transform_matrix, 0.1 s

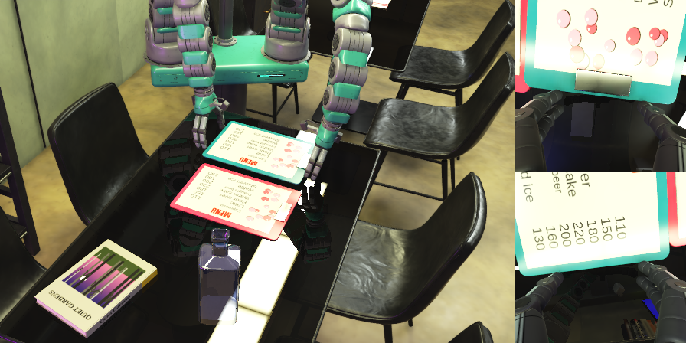R 442 -106 30, 10 15 -98, 80 -60 -1, 106, tips 0 -62 146, 12 61 147, -12 61 146. L 621 189 31, -10 -16 -98, -88 47 1, 107, tips 0 62 145, 12 -61 146, -12 -61 147. Camera 1934 -291 1065, -77 18 -62, 18 98 6
right matrix: 0.597 0.796 0.101 0.442 0.781 -0.605 0.155 -0.106 0.184 -0.013 -0.983 0.030; gripper: 0.106; thumb: 0.000 -0.062 0.146; index: 0.012 0.061 0.147; middle: -0.012 0.061 0.146
left matrix: -0.461 -0.882 -0.095 0.621 -0.869 0.471 -0.155 0.189 0.182 0.011 -0.983 0.031; gripper: 0.107; thumb: 0.000 0.062 0.145; index: 0.012 -0.061 0.146; middle: -0.012 -0.061 0.147

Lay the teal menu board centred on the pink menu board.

right matrix: 0.593 0.798 0.111 0.466 0.781 -0.603 0.163 -0.113 0.196 -0.010 -0.980 0.036; gripper: 0.105; index: 0.012 0.056 0.148
left matrix: -0.462 -0.880 -0.108 0.635 -0.865 0.474 -0.165 0.171 0.197 0.017 -0.980 0.036; gripper: 0.104; thumb: 0.000 0.062 0.146; index: 0.012 -0.057 0.147
